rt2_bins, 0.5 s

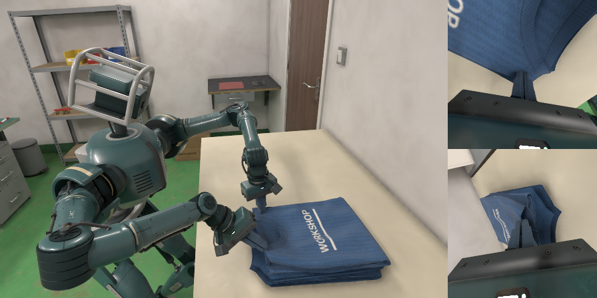R 528 -116 897, 66 28 -69, -64 -27 -72, 2. L 486 67 868, 7 7 -99, -76 -65 -10, 0. Base. Camera 654 -660 1467, -33 83 -44, 94 35 -6

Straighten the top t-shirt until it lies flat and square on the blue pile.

0 128 128 128 128 128 128 255 125 128 128 128 128 128 243 128 128 128
